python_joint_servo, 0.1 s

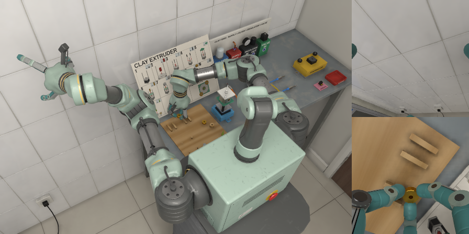R joints 80 26 -98 87 -127 92 -145, 533 -126 53, 0 0 -100, 100 0 0, 18, tips 0 -17 146, 15 9 146, -14 8 146. L joints 83 -16 34 120 22 -144 102, 572 357 542, 91 24 -35, 25 -97 -2, 142, tips 0 82 147, 71 -41 147, -71 -41 147. Torso joints 450. Base. Camera -254 419 1236, 52 -35 -78, -54 -84 1
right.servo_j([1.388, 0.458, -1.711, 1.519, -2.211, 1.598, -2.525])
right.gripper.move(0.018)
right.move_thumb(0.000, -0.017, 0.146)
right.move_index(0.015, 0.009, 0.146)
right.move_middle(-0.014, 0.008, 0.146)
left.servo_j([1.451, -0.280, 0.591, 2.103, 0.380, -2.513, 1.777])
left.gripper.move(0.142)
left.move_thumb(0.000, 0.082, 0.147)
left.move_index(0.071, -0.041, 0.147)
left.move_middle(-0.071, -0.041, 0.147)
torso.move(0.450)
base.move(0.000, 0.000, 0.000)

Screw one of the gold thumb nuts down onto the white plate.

right.servo_j([1.483, 0.582, -1.711, 1.680, -2.174, 1.662, -2.538])
right.gripper.move(0.003)
right.move_thumb(0.000, -0.013, 0.144)
right.move_index(0.012, 0.007, 0.144)
right.move_middle(-0.010, 0.005, 0.144)
left.servo_j([1.452, -0.281, 0.591, 2.104, 0.380, -2.514, 1.777])
